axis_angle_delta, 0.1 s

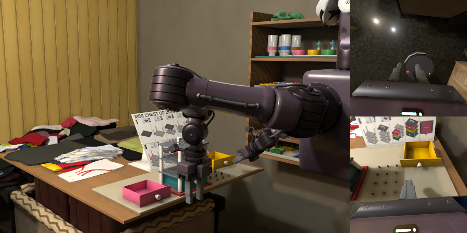R 650 -324 73, 78 0 -63, 0 -100 0, 0. L 411 213 116, 0 0 -100, 0 -100 0, 36. Base. Camera -321 1008 554, 71 -69 -17, -70 -72 0

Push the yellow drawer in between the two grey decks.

right position: 0.4 -0.3 0.0; rotation: 0.05 0.12 -0.99 0.3; gripper: 0.0
base: 0.0 0.0 0.0
